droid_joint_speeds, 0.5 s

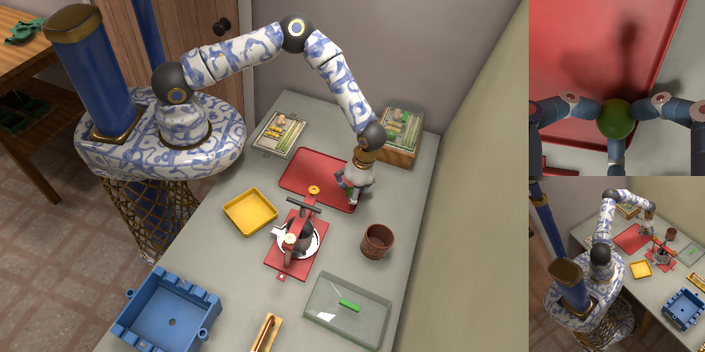R joints -30 69 -49 86 61 54 -8, 586 -4 21, 0 0 -100, 86 -50 0, 32, tips 0 -25 132, 20 11 132, -20 11 132. Torso joints 591. Base. Camera 446 -669 882, -13 61 -78, 98 21 0

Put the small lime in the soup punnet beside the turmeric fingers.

[-0.21, -0.25, -0.13, 0.29, -0.07, 0.05, -0.01, 0.88, 0.000, 0.000, 0.000, 0.000, 0.000, 0.000, 0.000, 0.000, 0.000, 0.000, 0.000, 0.000, 0.000]
